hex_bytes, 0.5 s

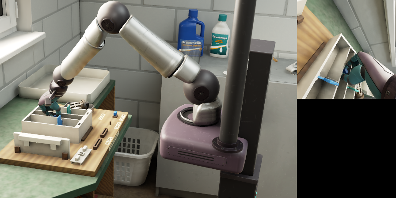R -344 737 1541, 24 92 33, -93 12 35, 7, tips 16 30 124, 15 61 126, 7 44 67, -10 41 60, -21 40 54. Base. Camera 819, 2 39 92, 100 -4 0

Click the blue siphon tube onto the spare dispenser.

7FC7E5744640822886FFF800800800800800800800800800800800800800800800800800800
